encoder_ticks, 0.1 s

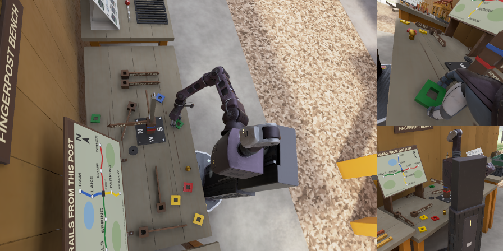R joints 35 73 -85 92 131 -38 -79, 296 -278 15, -26 14 -96, 46 89 0, 49, tips 13 9 104, 20 71 105, 5 71 105, -8 34 52, -17 33 47. Torso joints 660. Base. Camera 400 272 1303, -13 -39 -91, -97 -15 20
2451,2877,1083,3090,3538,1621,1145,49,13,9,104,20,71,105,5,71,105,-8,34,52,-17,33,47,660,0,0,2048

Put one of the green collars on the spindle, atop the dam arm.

2452,2882,1083,3096,3536,1622,1148,34,14,33,100,19,59,104,5,59,103,-8,34,51,-17,33,45,660,0,0,2048
